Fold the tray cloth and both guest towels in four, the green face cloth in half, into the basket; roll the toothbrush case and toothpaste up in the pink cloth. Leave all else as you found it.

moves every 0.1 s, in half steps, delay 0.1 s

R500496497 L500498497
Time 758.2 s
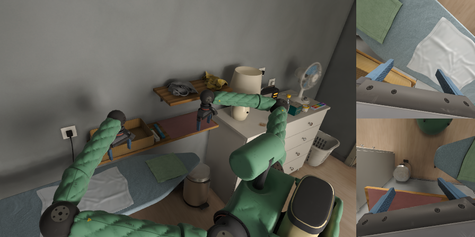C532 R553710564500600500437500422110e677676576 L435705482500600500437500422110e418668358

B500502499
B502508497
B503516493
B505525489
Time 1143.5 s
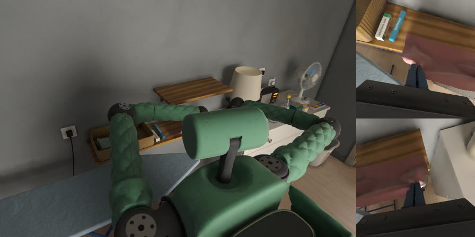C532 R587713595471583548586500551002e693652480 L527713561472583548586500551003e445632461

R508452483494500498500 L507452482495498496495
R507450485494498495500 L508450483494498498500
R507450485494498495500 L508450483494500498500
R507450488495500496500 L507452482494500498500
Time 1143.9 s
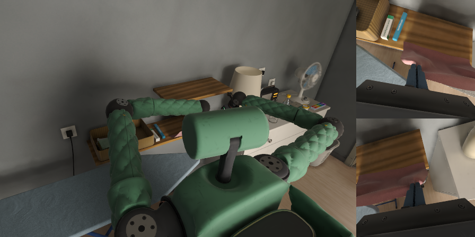C532 R589702592473586544586501552002e694650478 L530703558474586544586500552002e444626460

R507450488495500496500 L505450484492500497500
R506450487494500495500 L506450487494500495500
R504450488494500495500 L503450490495500496500e514486501
R502450491495500496500 L500454490494500498500
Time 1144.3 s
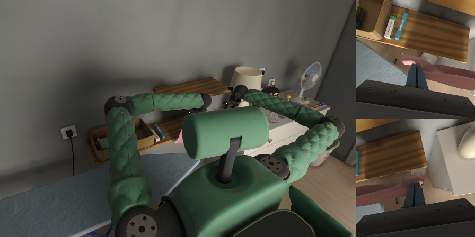C532 R591694590475588541586501552002e694649478 L531694555476588541586499552002e443623459

R502450494494500498500 L502452491494498498500
R502454494492500497500 L501454493494500498500
R501454496494500495500 L499454494494500498500
R501456496 L499458494495500496500
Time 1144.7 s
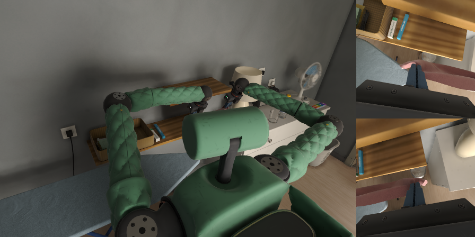C532 R591683589477591536586501552002e692648480 L532683554478591536586500552002e443617457

R499464494497500498500 L499464494495500496500
R501472496497500498500 L499472494
R500480497 L499480494
hold
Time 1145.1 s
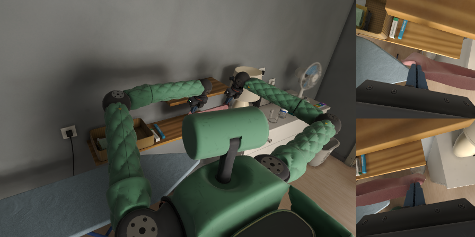C532 R591677588479592533586501552002e691647481 L532677554480592534585500552002e443616457

R501494496
hold
hold
hold
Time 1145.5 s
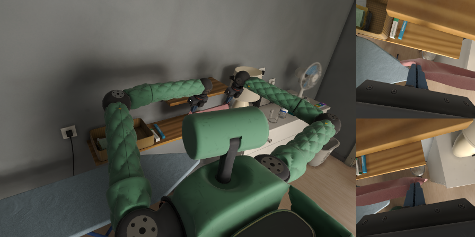C532 R592676588479592533586501552002e691647481 L532676554480592534585500552002e443616457

hold
hold
L498496496
hold
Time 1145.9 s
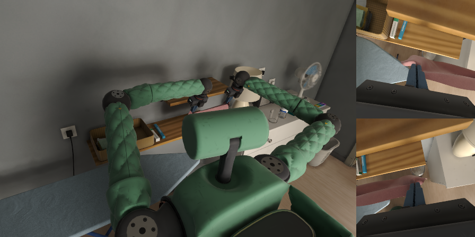C532 R592676588479592533586501552002e691647481 L532676554480592534585500552002e443616457

hold
hold
hold
hold
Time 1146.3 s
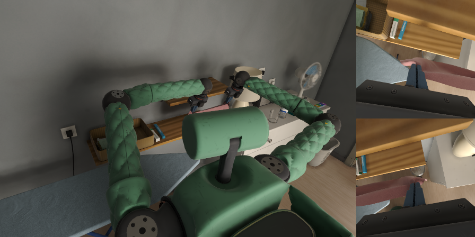C532 R592676588479592533586501552002e691647481 L532676554480592534585500552002e443616457

hold
hold
hold
hold
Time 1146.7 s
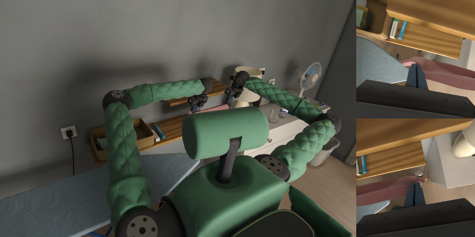C532 R592676588479592533586501552002e691647481 L532676554480592534585500552002e443616457

hold
hold
hold
hold
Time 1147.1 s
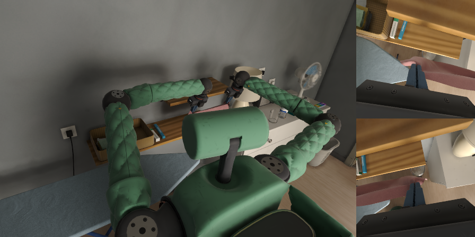C532 R592676588479592533586501552002e691647481 L532676554480592534585500552002e443616457

hold
hold
hold
B494500500
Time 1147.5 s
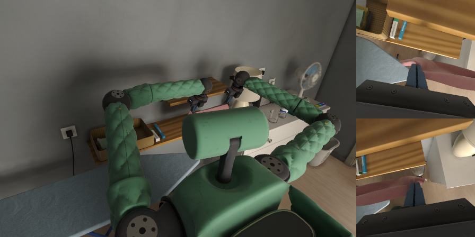C532 R592676588479592533586501552002e691647481 L532676554480592534585500552002e443616457

B484500500
R503492492 L502494491500500500500 B478500501
B482500501
hold
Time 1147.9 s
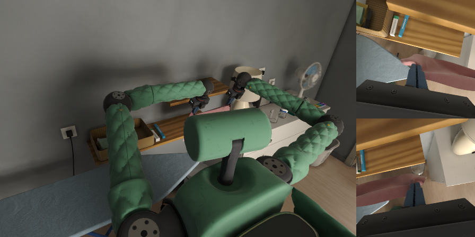C532 R594677584479592533586501552002e695647476 L535677550480592533585500552002e445615452

B498500499
B499500499
R494508511498500499500 L493508509497500500500 B498500500
B497500500
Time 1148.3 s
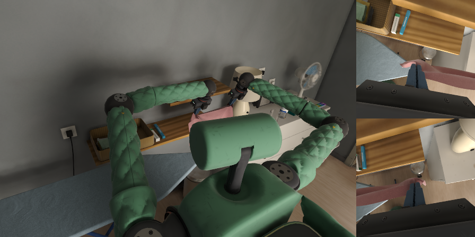C532 R595676582479592533586501552002e695647475 L536676547480592534585499552002e447617450

B496500500
B494500500
B493500500
R498496499 B493500500
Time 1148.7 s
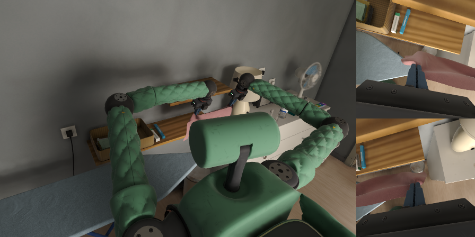C532 R597676579479592533586501552002e697647472 L537676544480592533585500552002e448615448

B493500500
B492500500
B492500500
B491500500
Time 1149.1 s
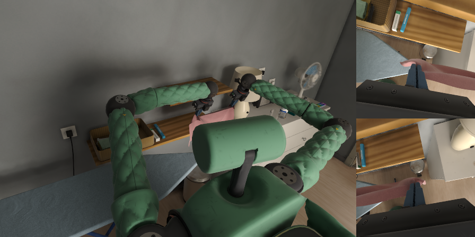C532 R598676577479592533586501552002e698647470 L539676543480592533585500552002e449616446

B490500500
B490500500
B489500500
B489500500
